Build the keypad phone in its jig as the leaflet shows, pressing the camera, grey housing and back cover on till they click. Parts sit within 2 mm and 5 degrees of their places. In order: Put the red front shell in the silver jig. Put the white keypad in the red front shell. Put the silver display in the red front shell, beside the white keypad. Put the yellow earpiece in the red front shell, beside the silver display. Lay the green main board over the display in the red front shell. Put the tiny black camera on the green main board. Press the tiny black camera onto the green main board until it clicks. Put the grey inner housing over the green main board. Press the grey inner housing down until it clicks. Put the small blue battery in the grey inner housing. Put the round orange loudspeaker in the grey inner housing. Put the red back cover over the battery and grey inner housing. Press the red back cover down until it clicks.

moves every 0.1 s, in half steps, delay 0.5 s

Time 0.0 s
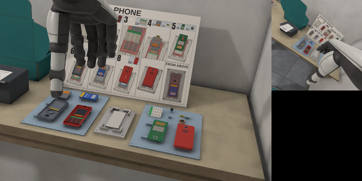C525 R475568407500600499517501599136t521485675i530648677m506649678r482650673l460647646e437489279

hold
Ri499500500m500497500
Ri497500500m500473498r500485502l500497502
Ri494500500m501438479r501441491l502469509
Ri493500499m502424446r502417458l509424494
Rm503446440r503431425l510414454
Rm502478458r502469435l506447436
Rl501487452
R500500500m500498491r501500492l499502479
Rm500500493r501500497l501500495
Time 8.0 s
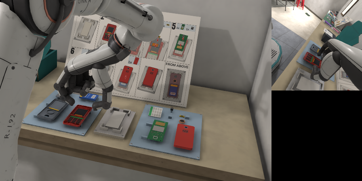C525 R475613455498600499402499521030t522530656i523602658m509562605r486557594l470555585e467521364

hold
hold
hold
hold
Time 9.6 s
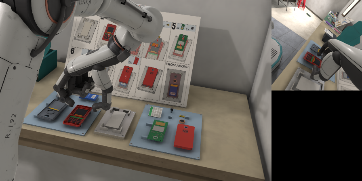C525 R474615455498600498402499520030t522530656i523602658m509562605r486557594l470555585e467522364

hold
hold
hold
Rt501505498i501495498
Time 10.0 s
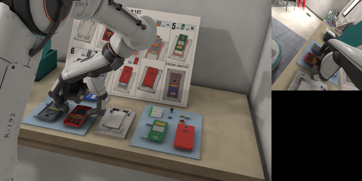C525 R471620455498600500402499520030t522530656i523602658m509562605r486557594l470555585e467522364

hold
hold
Ri501495500
Ri500499500
Rt500503499i500498499m500500498r500501499l501501499
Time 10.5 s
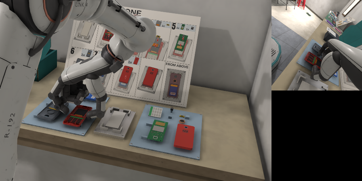C525 R471620454499600500402499520029t523531656i523601658m509562605r486557594l470555585e467521364

Rt501505499i500497498m500499495r500500496l501501496
Rr500500496
R499494498t501505499m500500495r500500496l501501496
R499488498t500505499m500500495r500500496l501501496
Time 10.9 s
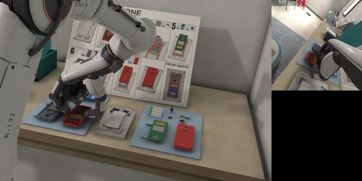C525 R471620454499600500402499520024t523534655i524597657m509562605r486557594l470555585e467521364

R499486498r500500496
R499488498m501500496r499501496l500500497
Rm501501496r499501496l500501497
hold
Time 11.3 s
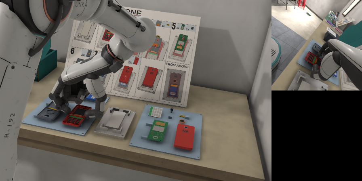C525 R471620454499600500402499520023t524535655i524597656m509561600r486557589l470556581e466521364

Rm500501497r500502498l500501498
hold
hold
R506486499m500501500r499502499
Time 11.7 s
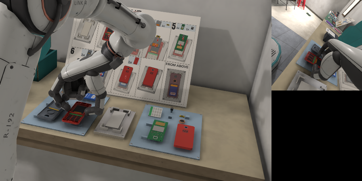C525 R471618455499600500402499520023t524535655i524598656m509562594r486557584l470557576e466521363

R517472498
R538460497498500501500
R560458495
R581474496496500500500
R589498496493500499500
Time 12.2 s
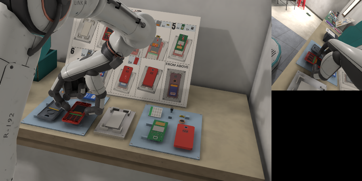C525 R471617455499600500402499520024t524535655i524598656m509563591r486559582l469558574e466521363

R579522497493500499500
R561534497
R535534499
R519526497
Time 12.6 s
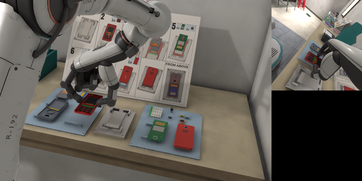C525 R484610454498600499402498520024t524535655i524598656m509563592r485560582l469558574e471523365

R507516496
R503508496499500498500
hold
hold
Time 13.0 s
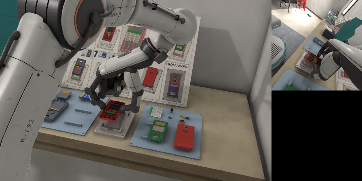C525 R497616454498600496402499520024t524535655i524598656m509563592r485560582l469558574e478528370

hold
hold
hold
R500504500
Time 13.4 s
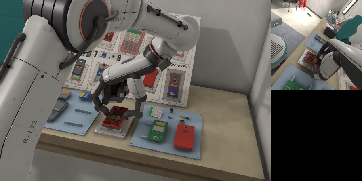C525 R498618454498600495402499520024t524535655i524598656m509563592r485560582l469558574e479529371

R501508502
R500508500
R499504498
R501502497
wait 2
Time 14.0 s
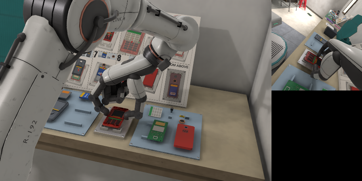C525 R498619454499600495402500520024t524535655i524598656m509563592r485560582l469558574e479529372

hold
Rt500502500i501498500
Rt500500501i500499500
Rt500499500i500501500
Rt500498500i500502500
R499498498t500497499i500503500
hold
Rm500499505r500498504l501498503
Rm500499508r500497505l501497504
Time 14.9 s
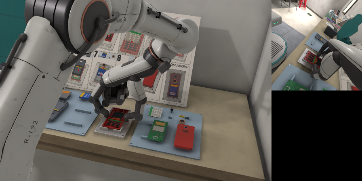C525 R499620454499600495402500520024t524535655i524598656m509563592r485560582l469558574e479529372

R499494498m499499510r500499504l501496505
R502484499m499499508r500500503l500499506
R506478499r500500503l500501504
R514480497m500500503r500500503l501501504
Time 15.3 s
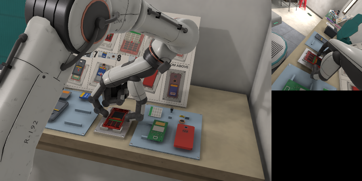C525 R499620454499600495402500520028t524533654i524600656m509563592r485560582l469558574e479529372

R515486499r500500503
R511492499r500500503l501500502
R504496498r500500503
Rr500499502
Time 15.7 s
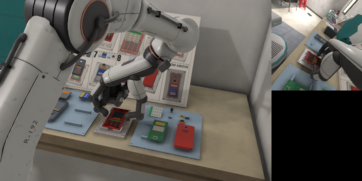C525 R499618454499600495402500520028t524532654i524601656m509562603r486558588l469555581e479529371

Rr500499502
hold
hold
R506484504503500501500t500503500
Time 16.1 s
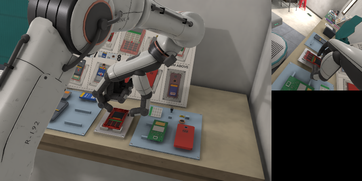C525 R502616454498600495402499520028t524532654i524601656m509562605r486558592l470555585e480530372

R516472510506500499500t500505500i500497500m500500498r500500498l500500498
R539464521514502497500t500503500i500498500m500500501r500500501l501500500
R561466533523502498500t500502500i500499500m500500501r500500501l501500500
R577480540530500498500t500504499i500497499m500500498r500501498l500501498
R585496545535500499500t499500500i500499500m500500499r500500499l500501500
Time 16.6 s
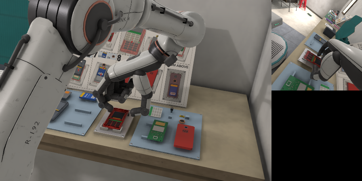C525 R502615455498600496402499520027t524533654i524601656m509562605r486557594l470555585e480530372

R578516542532500498500t500502500i500497500m500500498r500500498l500500498
R564528535527500496500t500498501i500500501m500500502r500500502l500499502
R543530524518500496500
R524526513
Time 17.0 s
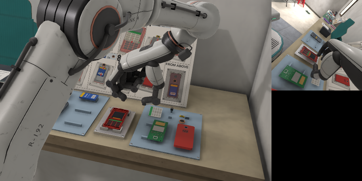C525 R515608462500599512402497520022t524537654i524598656m509562605r486557593l470556584e485532372

R510516506504500498500
R504508503
hold
hold
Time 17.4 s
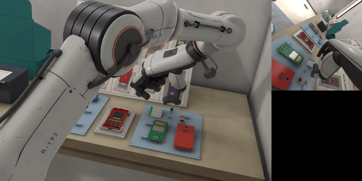C525 R528612471501596529402495520021t524537655i524597656m509562605r486557593l470555584e492538374

hold
hold
hold
hold
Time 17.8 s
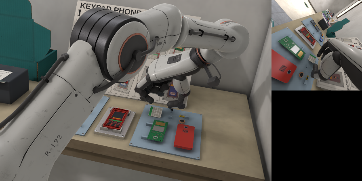C525 R530615472501595531402495519022t524536655i524597657m509562605r486557594l469555585e494540375

hold
R497498499
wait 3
R490506494503500496500
R484516490504500494500
R482518491504502494500
R487516495502502495500
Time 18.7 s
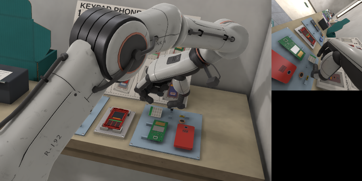C525 R530615473501595531402495519022t524536655i524597657m509562605r486557594l469555585e494540375

R492512497
R497506499
R500500500
hold
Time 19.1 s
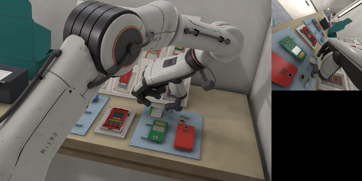C525 R528619471505594533402498520022t524536655i524597657m509562605r486557594l469555585e491536373

hold
Rt500504500i500497500
R499500498502500499500t501506500i501495500
Ri501495500
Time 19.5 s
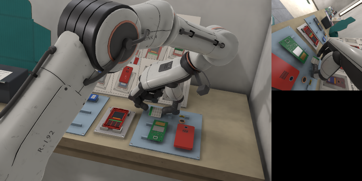C525 R527620472506594533402499520022t524536655i524597657m509562605r486557594l469555585e490536373

Ri501495500
R499496498t500497499i500499499
Rt500499498i500497498m500500498r500500498l501501498
Rt500501498i500497498m500499495r500500496l501501496
R499492498t500503499i500496499r500500496
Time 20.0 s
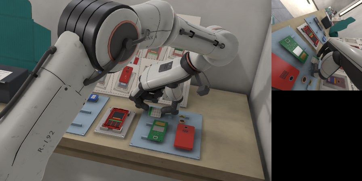C525 R527621472506594533402499520015t524541655i525593657m509562605r486557594l469555585e490535373

R499484498t500504500m500500495r500500496l501501496
R499482498m500500495r500500496l501501496
R499484498r500500496
R499488498m500500496r500501496l500501497
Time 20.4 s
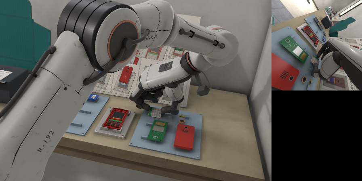C525 R527621471506594533402499520016t524539654i525591656m509561603r486557592l470556583e490535372

R499492498m500501496r500501496l500501497
hold
Rm500501497r499501497l500501498
hold
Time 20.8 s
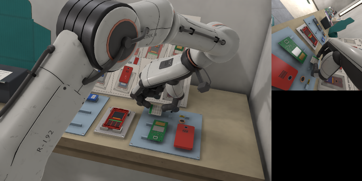C525 R527618471506594533402499520016t524539655i524591656m509561597r486557587l470557578e490535372

hold
R493482495498504501500m500501500r500502499
R486466489499512503500
R472452480496530506500
R463448469494548510500
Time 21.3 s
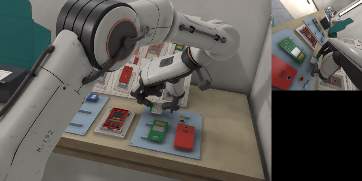C525 R527617471506594533402499520016t524539655i524591656m509562592r486559582l469559574e490535372

R456462466493562512500
R457484467493570512500
R458496469491574513500
R457496467492576515500
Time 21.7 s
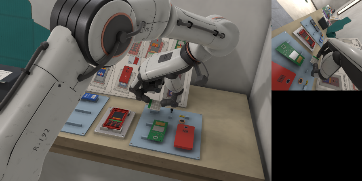C525 R524611469508595531405497531017t524539655i524591656m509563592r486560581l469559574e486530367

R461496470493570512500
R464496473495566512500
R470498475494558510500
R473500477494552510500
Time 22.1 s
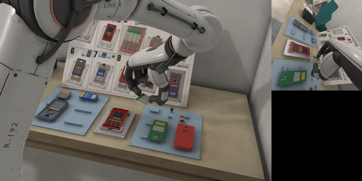C525 R516607462511598519434493574017t524539655i524591656m509563592r486560581l469559574e471518352

R474500479495548507500
R473512477495546507500
R470534475495542507500
R471546476495534507500
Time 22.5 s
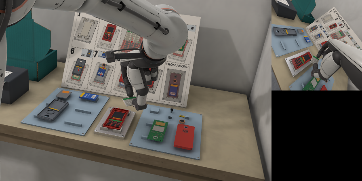C525 R508607455508599508479494598017t524539655i524591656m509563592r486560581l469559574e458513338

R480540483497520504500
R491528491498510501500
R494516496
R496508497
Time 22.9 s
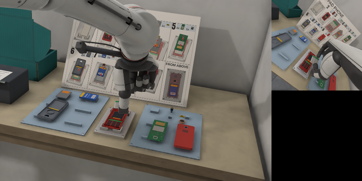C525 R502610450503600501515498599017t524539655i524591656m509563592r486560581l469559574e452512330

hold
hold
hold
hold
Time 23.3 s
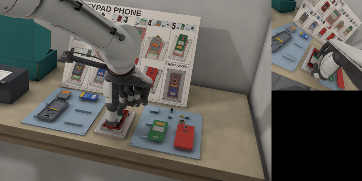C525 R499617447501600500525500597017t524539655i524591656m509563592r486560581l469559574e451512329

hold
hold
hold
R502498499
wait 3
R503504496499500503500
R506508495
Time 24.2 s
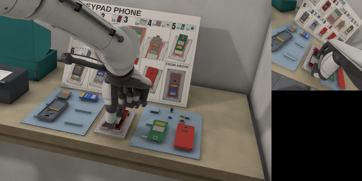C525 R499617447501600500525500597017t524539655i524591656m509563592r486560581l469559574e452512329

R507510496
R502508499
hold
R499502498
hold
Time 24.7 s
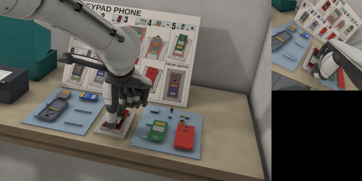C525 R499618447500600499525501597017t524539655i524591656m509563592r486560581l469559574e452512330

hold
R499500498501498502500
R496498497502496504500
R496500497
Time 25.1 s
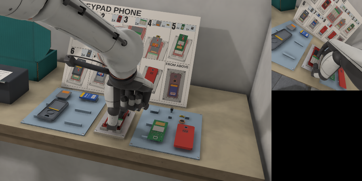C525 R500619447500600499525501597017t524539654i524591656m509563592r486560581l469559574e452512331

R499502498
hold
hold
hold
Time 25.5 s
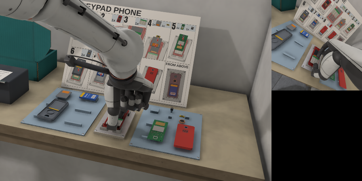C525 R500619446499600499524501597017t524539655i524591656m509563592r486560581l469559574e452512331

Rt500502499i500498499
Rt500500501i500499500
Rt500499500i500501500
Rt500498500i500502500
Rt500497500i500503500
hold
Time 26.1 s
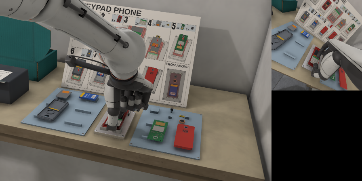C525 R499619446498600500523501597017t524539654i524591656m509563592r486560581l469559574e452512331

Rt500497501
hold
R499496498t500497501
R501486497
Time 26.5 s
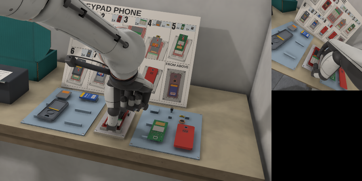C525 R499619446498600500523501597018t524539654i524593656m509563592r486560581l469559574e452512331

R501478493
R499478485t500502500m500500501r500499501l500499501
R498484483m500499507r500498506l500499502
R501490488m500498510r500499506l501496505
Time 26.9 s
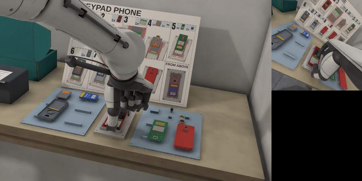C525 R499619446498600500523501597021t524537654i524595657m509563592r486560581l469559574e452512331

R502496495t500501500m500499510r500499504l501497505
Rm500500506r500500503l500499503
Rm500500503r500500503l501500502
Rm500500502r500500503l501500502
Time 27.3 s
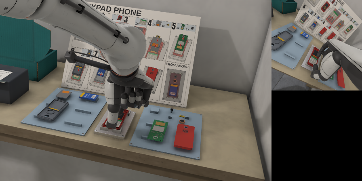C525 R499615444498600500523500597022t524536655i524595657m509563592r486560582l469558575e450512327

Rr500500503l501500502
Rr500500503l500500503
Rr500499502
R496492502500502500500t500499500i499502500r500499502l500500502
